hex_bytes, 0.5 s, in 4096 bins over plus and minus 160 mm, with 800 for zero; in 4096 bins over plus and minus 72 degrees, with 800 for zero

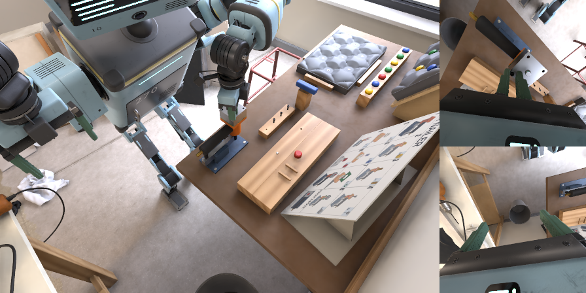R -343 405 289, 0 100 0, 70 0 72, 110. L -8 578 524, 0 100 1, 28 0 96, 14. Base. Camera 768, -7 82 57, 100 8 0

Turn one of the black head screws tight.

8008008008008008000008008058008058034B2DFF800800800
